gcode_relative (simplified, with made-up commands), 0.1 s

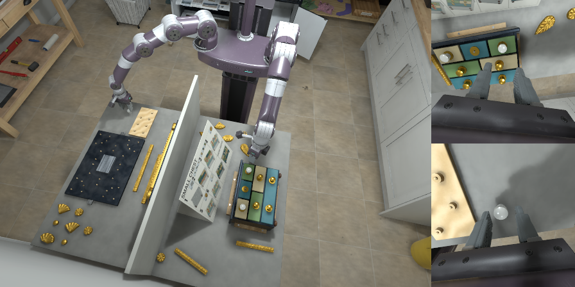R 346 -608 49, 0 -1 -100, 6 -100 1, 42. L 569 199 288, -1 0 -100, -96 28 1, 40. Base. Camera 1087 139 1255, -48 -11 -87, -28 96 3

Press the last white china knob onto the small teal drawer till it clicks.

T1 G91 G1 X-0.8 Y-0.3 Z-7.1
